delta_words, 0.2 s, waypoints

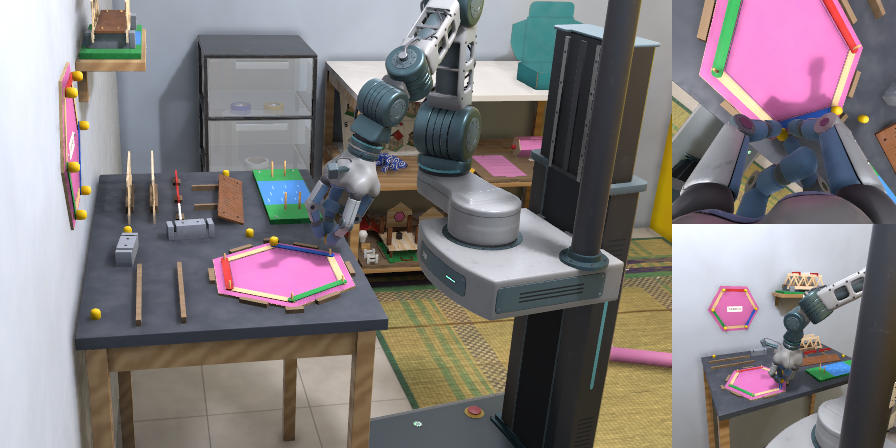R 15 610 1459, -32 95 -5, -26 -4 96, 12, tips 0 -18 157, 20 0 157, 0 13 158, 24 0 98. Camera 1442, 2 38 93, 100 -4 0

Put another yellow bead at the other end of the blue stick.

R right 2 down 5 near 1 tipaway 0 close 3t500501500i499500500m500499500r500500500
